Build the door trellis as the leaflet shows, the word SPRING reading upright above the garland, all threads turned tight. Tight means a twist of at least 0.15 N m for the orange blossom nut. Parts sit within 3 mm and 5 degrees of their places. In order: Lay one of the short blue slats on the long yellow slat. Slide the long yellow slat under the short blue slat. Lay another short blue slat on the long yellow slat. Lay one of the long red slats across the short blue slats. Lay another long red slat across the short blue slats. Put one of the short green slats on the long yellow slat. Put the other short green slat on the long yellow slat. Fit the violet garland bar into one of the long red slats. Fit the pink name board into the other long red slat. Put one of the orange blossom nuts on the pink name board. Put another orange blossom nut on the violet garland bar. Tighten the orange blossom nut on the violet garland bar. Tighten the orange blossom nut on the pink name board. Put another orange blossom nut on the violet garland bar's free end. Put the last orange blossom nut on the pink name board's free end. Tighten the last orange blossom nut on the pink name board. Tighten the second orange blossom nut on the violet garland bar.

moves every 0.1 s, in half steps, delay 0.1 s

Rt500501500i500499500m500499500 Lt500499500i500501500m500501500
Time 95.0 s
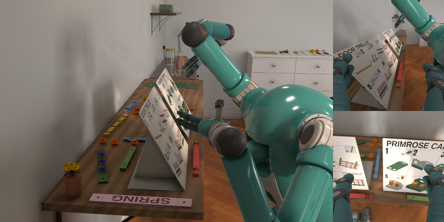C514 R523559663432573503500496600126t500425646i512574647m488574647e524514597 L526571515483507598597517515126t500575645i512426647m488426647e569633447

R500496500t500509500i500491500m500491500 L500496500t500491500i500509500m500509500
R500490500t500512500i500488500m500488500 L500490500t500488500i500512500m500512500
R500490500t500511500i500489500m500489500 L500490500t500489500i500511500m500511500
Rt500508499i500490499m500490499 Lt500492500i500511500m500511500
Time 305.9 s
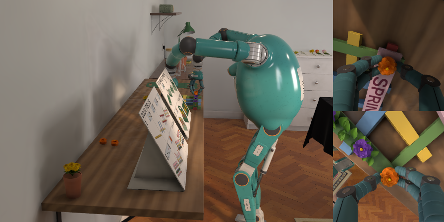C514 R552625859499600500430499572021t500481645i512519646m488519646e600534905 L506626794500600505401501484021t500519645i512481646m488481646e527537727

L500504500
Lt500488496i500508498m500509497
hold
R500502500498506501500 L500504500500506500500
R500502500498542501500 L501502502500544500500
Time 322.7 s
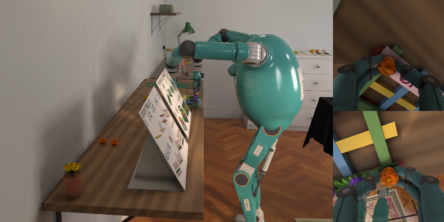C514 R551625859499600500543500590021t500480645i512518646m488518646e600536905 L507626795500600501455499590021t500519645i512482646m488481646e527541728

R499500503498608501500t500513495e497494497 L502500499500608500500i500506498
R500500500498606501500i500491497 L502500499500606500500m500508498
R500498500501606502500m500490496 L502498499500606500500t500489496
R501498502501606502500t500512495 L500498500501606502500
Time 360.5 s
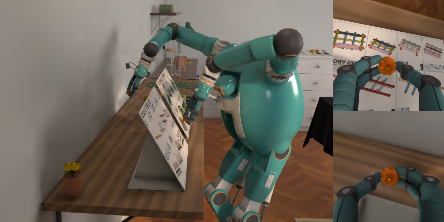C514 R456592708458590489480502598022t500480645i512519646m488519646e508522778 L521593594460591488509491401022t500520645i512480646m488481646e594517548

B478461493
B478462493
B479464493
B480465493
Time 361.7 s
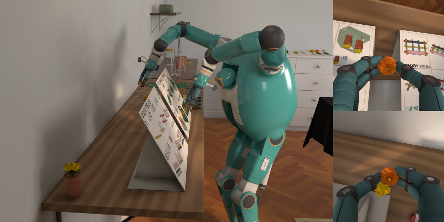C514 R467592764458590491485503599022t500480645i512519646m488519646e523522832 L525593647459591490504491400022t500520645i512480646m488481646e595517598

B493488498
B495491499
B497495499
hold
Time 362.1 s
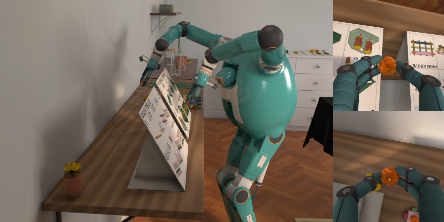C514 R468592770457590492486503599022t500480645i512519646m488519646e525522839 L526593653459591490503491400022t500520645i512480646m488481646e596517605

B499498499
B498494499
B497491498
B495487498
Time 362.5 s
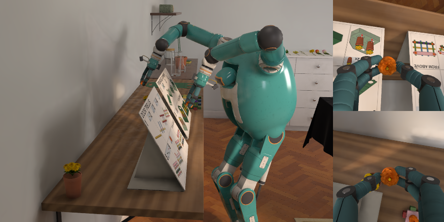C514 R468592772457590492486502599022t500480645i512519646m488519646e526522841 L526594655459591491503491400022t500520645i512480646m488481646e596517606

B493484497
B492481496
B491478496
B490475495
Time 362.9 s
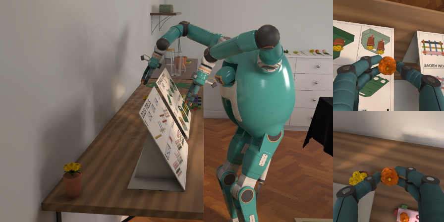C514 R470592782457590492487502599022t500480645i512519646m488519646e527522849 L526593664459591491502491400022t500520645i512480646m488481646e595517614

B489473495
B488471494
B487469494
B486467493
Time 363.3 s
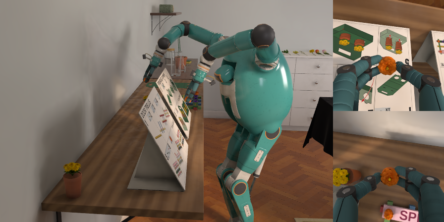C514 R472592797457590493489502599022t500480645i512519646m488519646e530522863 L526593679459591492500491400022t500520645i512480646m488481646e594517627

B486465493
B485463493
B485462493
B484462493
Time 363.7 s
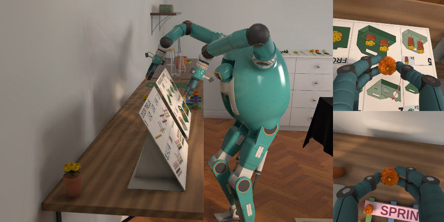C514 R474592817457590494491502600022t500480645i512519646m488519646e535522881 L526593697459591493498491400022t500520645i512480646m488481646e594517643

B484462492
B484462492
B485462493
B485462493
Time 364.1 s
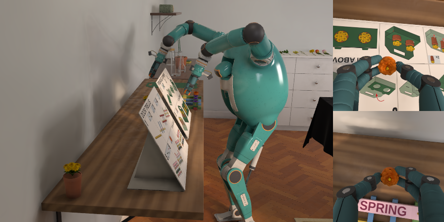C514 R478592839457590495493502600022t500480645i512519646m488519646e540522901 L527593718459591493496491401022t500520645i512480646m488481646e593517662

B485463493
B485465493
B486466493
B487468493
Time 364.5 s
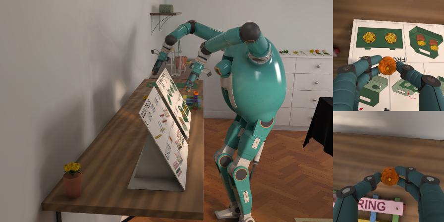C514 R482592859457590496495503600022t500480645i512519646m488519646e545522920 L528593737459591494494491401022t500520645i512480646m488481646e593517680

B487469494
B488471495
B490474495
B491477495
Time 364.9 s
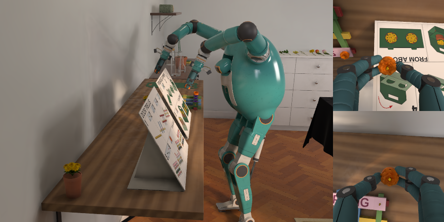C514 R486592876457590496497503600022t500480645i512519646m488519646e550522936 L530593753458591495492491401022t500520645i512480646m488481646e594517695

B492480496
B493483497
B494486497
B495489498
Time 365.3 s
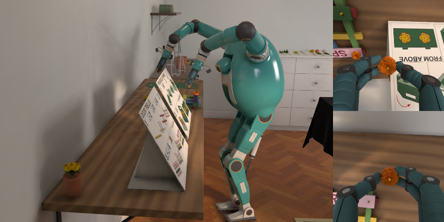C514 R488592886457590497498503600022t500480645i512519646m488519646e553522947 L531593763458591495491491401022t500520645i512480646m488481646e594517705

B497492498
hold
hold
hold
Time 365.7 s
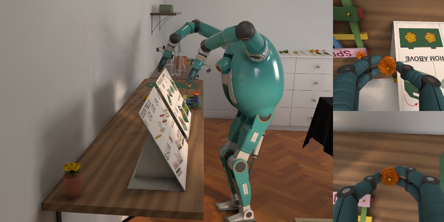C514 R489592890457590497499503600022t500480645i512519646m488519646e555522951 L531593766458591496490491401022t500520645i512480646m488481646e594517709

hold
hold
hold
hold
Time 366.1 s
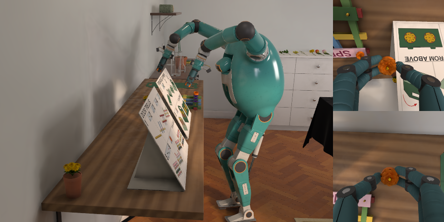C514 R489592890457590497499502600022t500480645i512519646m488519646e555522950 L531593766458591496490491401022t500520645i512480646m488481646e594517709

hold
R507506493505492497500 L508512513497508493500
R514512486509480493500 L515524531494518485500
R522520477514468488500 L524540551492528474500
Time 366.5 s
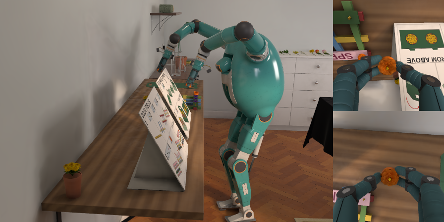C514 R490593888458591498494500600022t500480645i512519646m488519646e554522950 L532595768461592496486490402022t500520645i512480646m488481646e593517710

R528524468519458485500 L532552566491538468500
R533528463519452483500 L536560575492544464500
R535530461517450483500 L536562575496546465500e421520558
R537532462515448482500 L532562564499540469500e432526556
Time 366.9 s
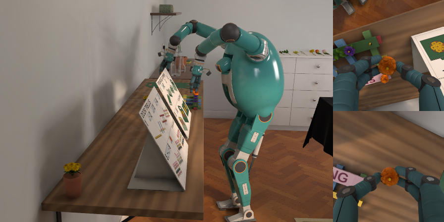C514 R497599881470595498462490592022t500480645i512519646m488519646e550522946 L540607783484599499455492411022t500520645i512480646m488481646e578519719

R537532462515446480500 L524562549500530476500
R537532462513446480500 L513556529500518486500
R535530459511446482500e472506463 L504544511
R535530459509446481500 L502524502
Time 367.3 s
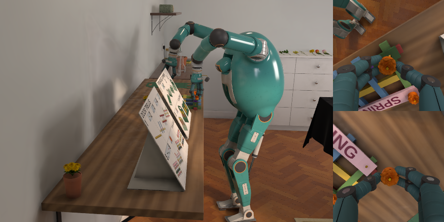C514 R505606873484599499427489568022t500480645i512519646m488519646e543525939 L544620792499600500438499422022t500520645i512480646m488481646e565526728

R535532461507446481500
R532540467503452484500
R525546474502462488500
R515546484501476492500
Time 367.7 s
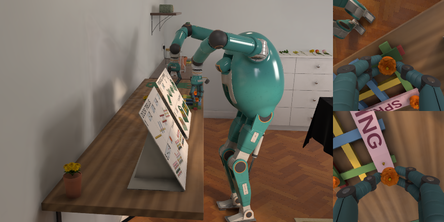C514 R513614865497600499406498535022t500480645i512519646m488519646e538528931 L545622792499600500438499421022t500520645i512480646m488481646e564528729

R505538493
R502522498 L500500500
R500506500500500500500
hold
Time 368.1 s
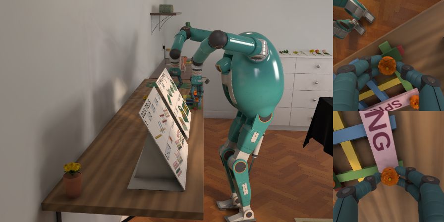C514 R514621863500600500404500528022t500480645i512519646m488519646e535533928 L545622792499600500438499421022t500520645i512480646m488481646e564528729

hold
R500504500t500512495i500492498m500491497 L497502493500500498500
R500506500 L496506489
R500508498 L497508491
R500508498 L498508498
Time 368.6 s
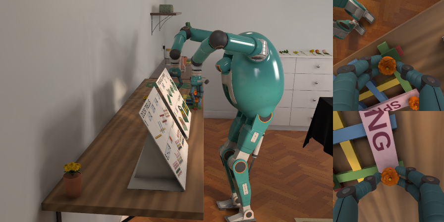C514 R514621863500600500404500528022t500481645i512520646m488520646e535533928 L544622791500600500438500421022t500520645i512480646m488481646e565529728

R500508500t500512496i500490497m500490497 L498508500
R500508502 L500508500
R500506500 L500506500
R500506500 L500506500
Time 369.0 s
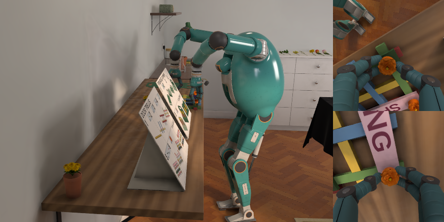C514 R514623863500600500404500528022t500481645i512520647m488520646e535534928 L544624790500600500438500421022t500520645i512480646m488481646e565530728

R500506500 L500506500
R500506500 L500504500
L500502500
hold
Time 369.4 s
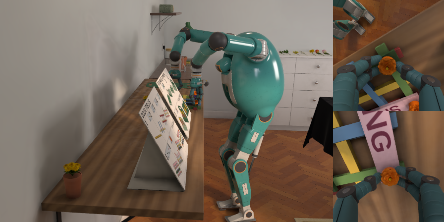C514 R514624863500600500404500528022t500481645i512520647m488520646e534535927 L544625791500600500438500421022t500520645i512480646m488481646e564530728

hold
R500504500 L500504500
R500506500 L500508500
R500506500
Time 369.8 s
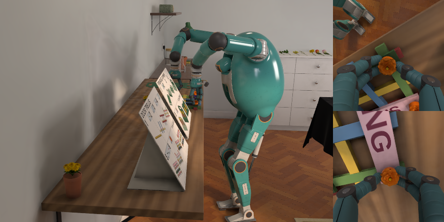C514 R514625863500600500404500528022t500481645i512520647m488520646e534535927 L544626791500600500438500421022t500520645i512480646m488481646e564531728

hold
Lt500491497i500508498m500507498
hold
R500502500500506500500 L500502500500508500500t500488496i500510497m500509497
R500502500500536500500e501494496 L500502500500544500500
R500500500500570500500 L500502500500582500500
